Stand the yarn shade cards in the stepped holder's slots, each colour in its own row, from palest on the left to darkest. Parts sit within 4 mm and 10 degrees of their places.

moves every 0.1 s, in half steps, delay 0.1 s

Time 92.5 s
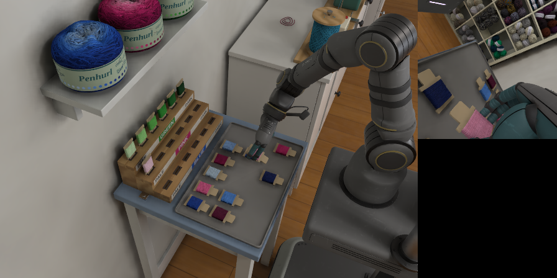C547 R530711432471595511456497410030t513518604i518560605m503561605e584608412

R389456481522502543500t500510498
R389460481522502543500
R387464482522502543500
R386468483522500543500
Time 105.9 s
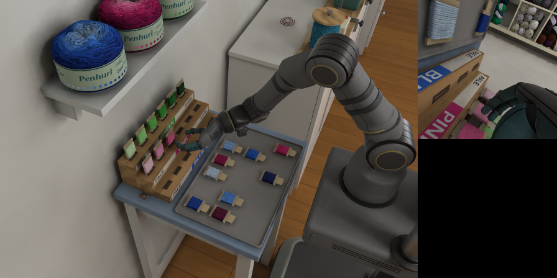C547 R484706438416542534462499408042t513512604i518567605m504567605e564620415

R601504508482494455500
R600506511482494455500
R599508514481496453500
R600510515481498453500
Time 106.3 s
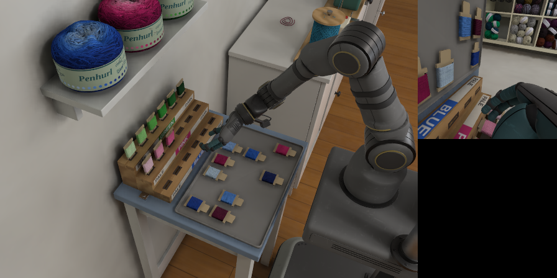C547 R501707439429565526464498407043t513512604i518567605m504567605e573613414

R599512518481500453500
R597514519482500455500
R598514521482502455500
R597516522481502453500
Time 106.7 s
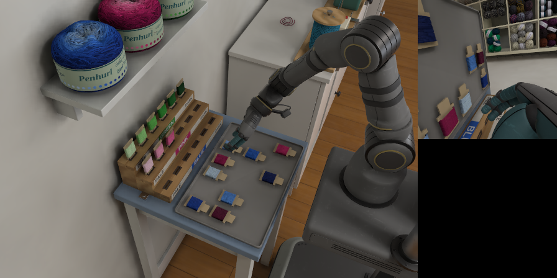C547 R520710441450585517464497407043t513512604i518567605m504567605e579610415

R597518522479504454500
R595522523479504454500
R593524524479504454500
R590526523480504456500e462524519
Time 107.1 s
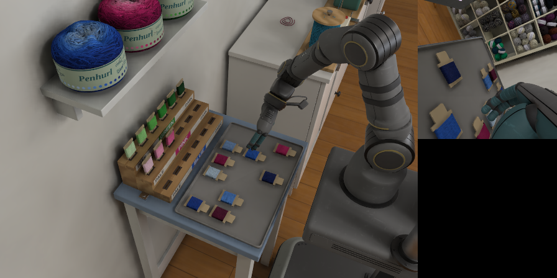C547 R535713444471595509461496408043t513512604i518567605m504567605e578611417

R583530522480504456500e455530522
R572530519480504456500
R554530516483502461500
R536528512488500470500
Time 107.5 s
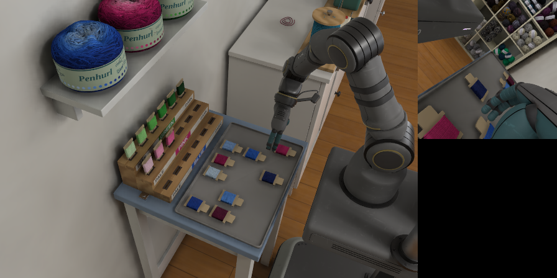C547 R550718447496600498458496409043t513512604i518567605m504567605e572615420

R517520506492500482500
R506510503
hold
hold
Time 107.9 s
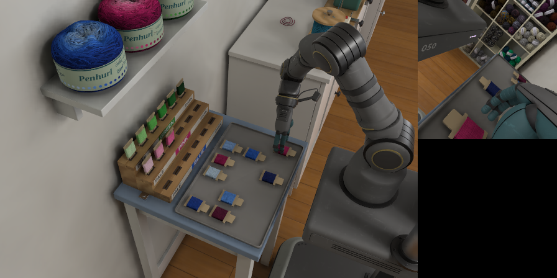C547 R555721448509599492457496410043t513512604i518567605m504567605e567620423

hold
R498512501
R498526501t500503500i500497500m500497500
R498534501t500505500i500495500m500495500
R500532500t500505500i500495500
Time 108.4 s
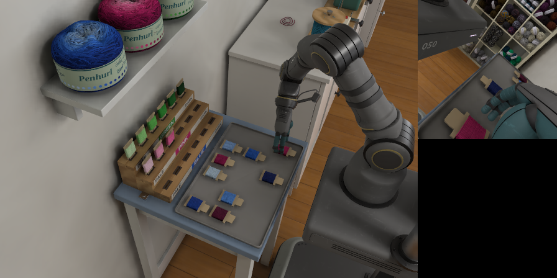C547 R555724448509599492457496410040t513513604i518566606m504565605e565622425

R500522500t500505500i500494500m500495500
Rt500504500m500496500
Rt500502500i500498500m500499500
Rt500509498i499495498m500499499
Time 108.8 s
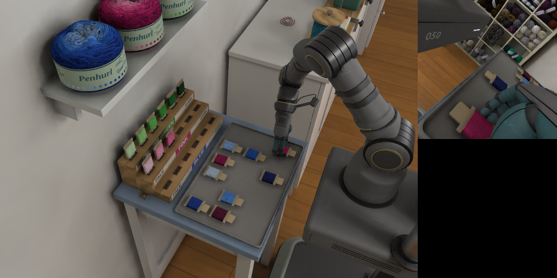C547 R555727448509599492457497410032t513516605i518561606m504561605e564623426

R500498500503500505500t501515497i499491498m500497499
R497486499505500513500t501516497m500496499
R487466498511500524500t501516497i500490498m500495499
R474450498515500535500t501513497i500490498
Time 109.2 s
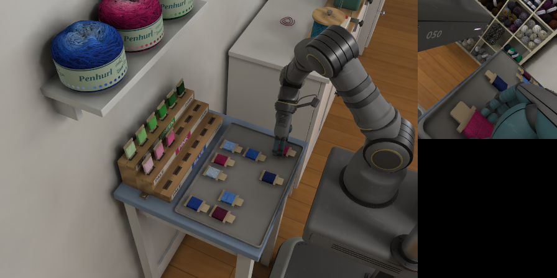C547 R555726448507600494457497410030t513518604i517560605m504561605e565622425

R452438499520500539500t500509498i500492498m500495499
R433436498519502542500m500496499
R415436499519502542500t500509498i500493498
R408440499520502544500t501510498i500494499
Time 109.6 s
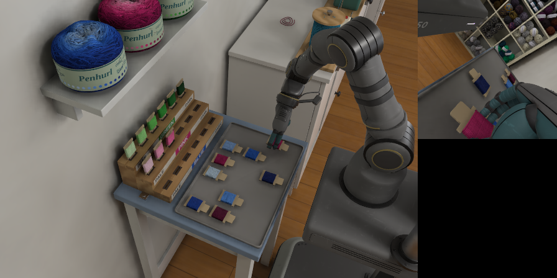C547 R546716448483598505458497409030t513517604i518560605m503560605e576613419

R402446500522502543500t501512498i500493499
R400450501522502543500t501515497i500491498m500496499
R398456502522502543500m500495499
R398460502520502544500
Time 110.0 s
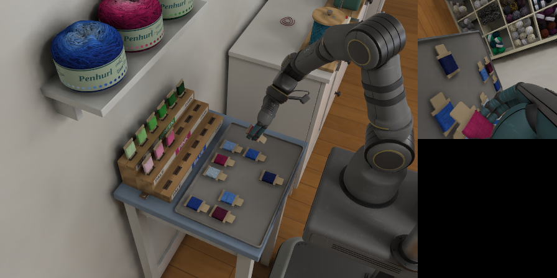C547 R529707449460590517457498410030t513518604i518560605m503560605e582610415

R398466502520500544500t501514497
R397470504522500543500
R397474504522500543500t501513498i499492499m500496499
R397480504522500543500
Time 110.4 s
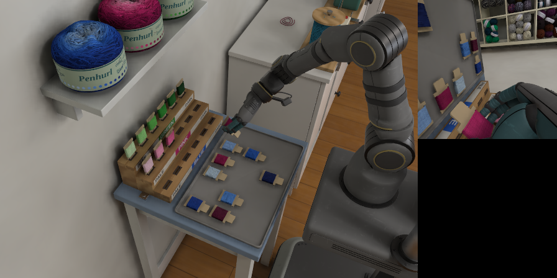C547 R513701449442577525458498409030t513518604i518560605m503560605e581610415

R398486506520498544500t501512498
R398494511521498546500t501511498i500493498
R400504514521498546500t501509498i500494498m500497499
R407512517522498545500t501508498i500495499
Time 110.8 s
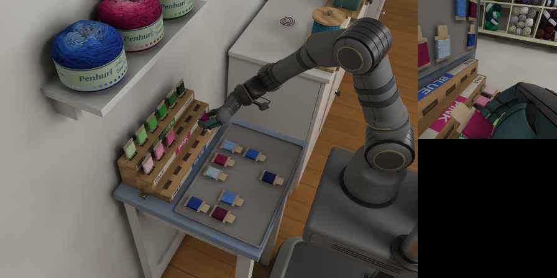C547 R495698450425557533459498409030t513518605i518560606m503560605e574613416

R425522517522498543500e429556521
R442526516522500543500t501510498i500494499
R464526513517500539500t501512498i500492499m500496499
R480522509514500529500i500492498
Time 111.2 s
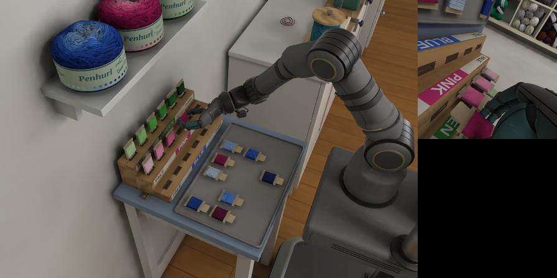C547 R480700453412530538460500408030t513517604i518560605m503560605e560624421

R491514505508500518500t500511498i500493498
Rt500508499i500495499m500497500
Rm500498499
hold
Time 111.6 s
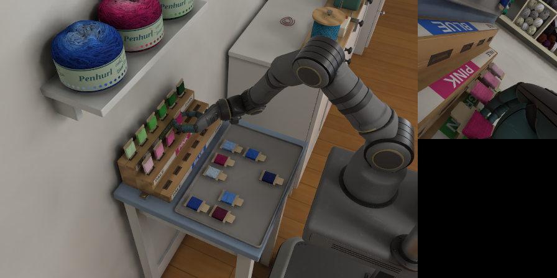C547 R478702454410518539460500408030t513517605i518560605m503560605e558627422

hold
R501504502502502503500t500507498i499495499
R501510502503502505500
R501512502503502505500t500508499
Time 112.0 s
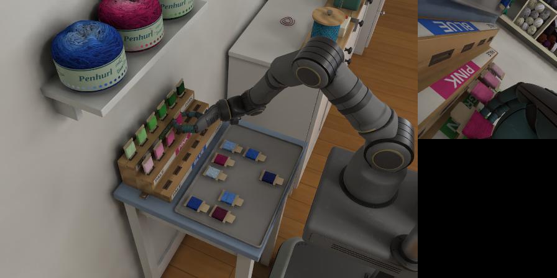C547 R478702454410518539460500408030t513517605i518560605m503561605e558628422

Rt501510499i500494499m500497500
R501506502t501511498i500493498m500496499
R500506500
R500508500t501510498i500494499
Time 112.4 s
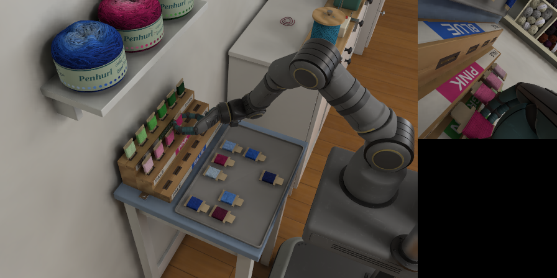C547 R479704454410515540459500409030t513518605i518560605m503561605e557629423

R500508500t501509498m500497499
hold
hold
hold
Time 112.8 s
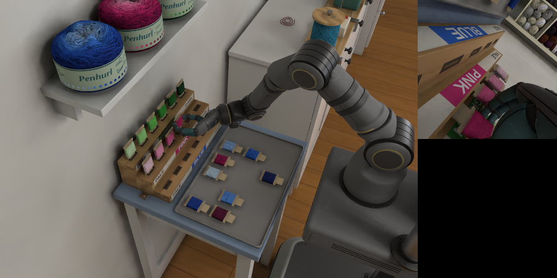C547 R479705454410515540459500409030t513517604i518560605m503560605e556630423

R501508502
R501514502t500507499i500496499m500498500
R501514502t500502500i500498500m500499500
R501510502t500499500i500501500m500501500
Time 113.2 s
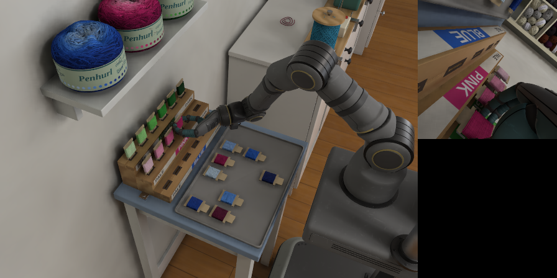C547 R479707454410515540459500409031t513517604i518560605m503561605e555631424

Rt500499500i500501500m500501500
Rt500498500i500502500m500502500
R507498496497500495500t500498500i500503500m500503500
R515494494495500487500t500497500i500503500m500503500
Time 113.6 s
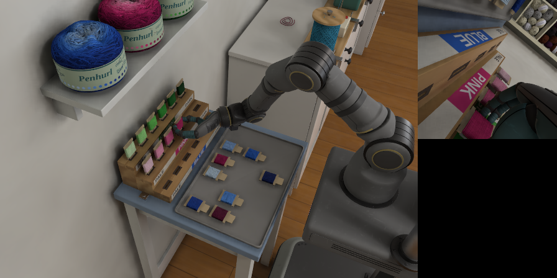C547 R479708454410516540459500409035t513515604i518563605m503563605e555631424

R526490490488498475500t500498500i500503500
R533490486485498465500i500502500m500502500
R535490485481496458500t500498500i500503500m500502500
R537490484480496456500i500502500m500502500
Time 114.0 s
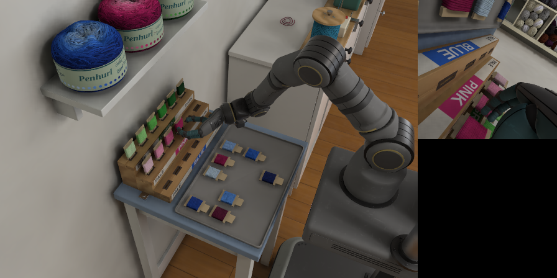C547 R483707452413531538460500408040t513513604i518565605m503565605e558627422

R538492486480494456500
R535494485482494455500
R535496485481494453500
R533498486481496453500
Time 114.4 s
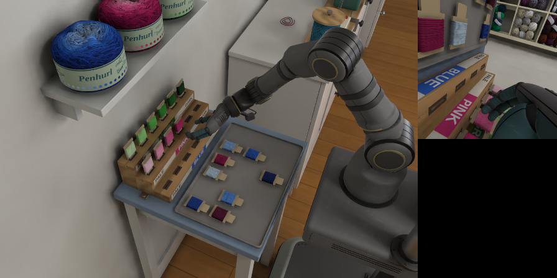C547 R490706448424559529464500407043t513512604i518567605m503567605e565619418

R533500486482496455500
R532504484482496455500
R531508485482498455500
R530510484481500453500
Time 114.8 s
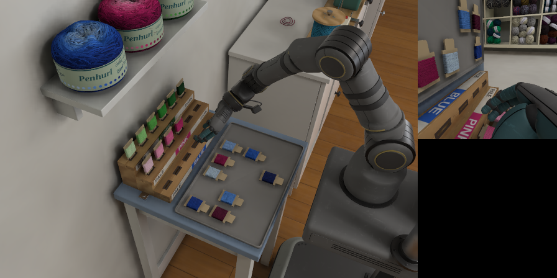C547 R496707446439576522465499406043t513512604i518567605m503567605e567617417

R530514484481500453500
R528516484481502453500
R526518485481502453500
R524520486482504455500
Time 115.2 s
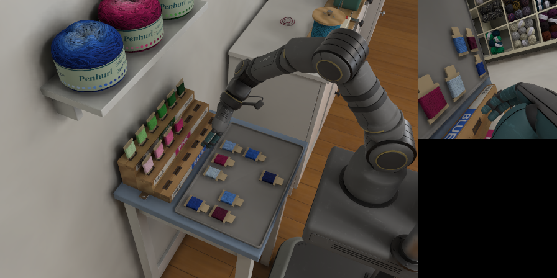C547 R501710443462592512465498406043t513512604i518567605m503567605e565618415

R523524487482504455500
R522526486480504456500
R518530488479502454500
R516532491480502456500
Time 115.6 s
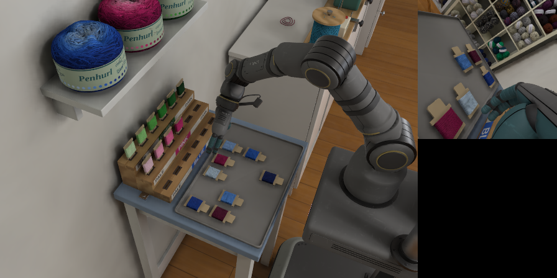C547 R506714440487599503462497407043t513512604i518567605m503567605e561622415

R510534494483500461500
R507534496486500471500
R503524498
R502512499496500493500
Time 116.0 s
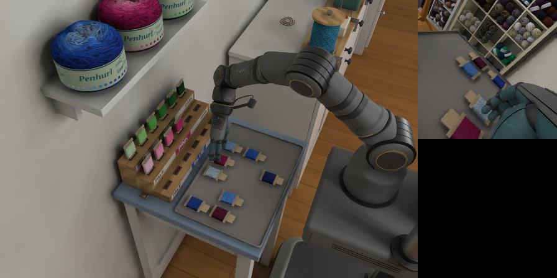C547 R508721438509599493461497408043t513512604i518567605m503567605e553631418

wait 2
R501500502
hold
R501508502
R500522500
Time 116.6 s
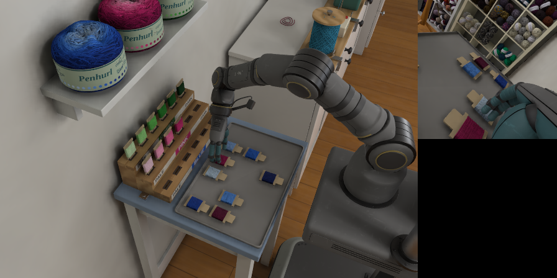C547 R508721438510599492461497408043t513512604i518567605m503567605e553632418

R499532498t500506500i500495500m500495500
R499534498
R500528500i500495500m500495500
Rt500504500i500495500m500495500
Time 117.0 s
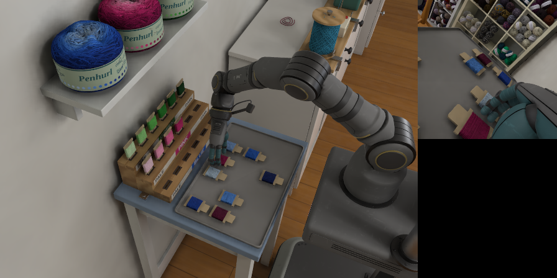C547 R508726438510599492461497408034t513516605i518563606m503563605e551635419

R500508500t500504499i500497499m500499499
Rt501510498i500493498m500497499
R500502500501500502500t501516497i499491498m500496499
R502492499504500507500
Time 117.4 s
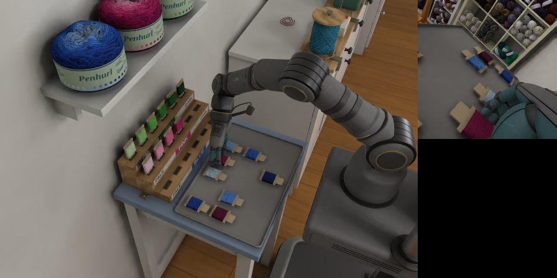C547 R508727438509599493461497408031t513517604i518560605m503561605e551635419

R501474502507500517500t501517496i499491498m500495499
R499452510512502530500i500489498
R496436518516502537500t501513497i500491498
R492432527519502542500t501512497
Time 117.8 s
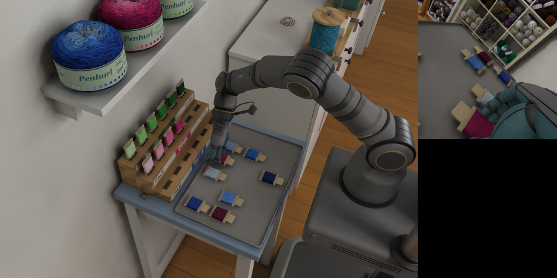C547 R508724439501600496461497408029t513519604i517561605m503561605e554630418

R488434532519502542500
R485440536519502542500
R484444537520504544500
R482450537520504544500
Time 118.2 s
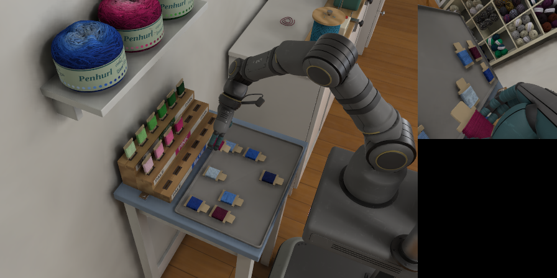C547 R505713444477597507461498408030t513518604i518560605m503561605e562621416

R480456538520504544500
R478460539521502541500
R477466538521502541500e517490502
R475468537520500544500
